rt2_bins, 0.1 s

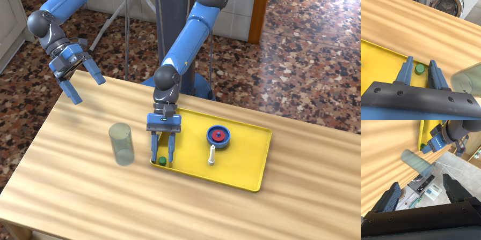R 548 -7 174, 41 76 -50, -36 64 68, 94. L 603 232 38, 76 22 -61, 28 -96 0, 36. Camera 1197 513 1097, -56 -21 -80, -35 94 0

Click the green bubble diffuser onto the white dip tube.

0 128 128 128 128 128 128 0 128 128 128 128 128 128 255
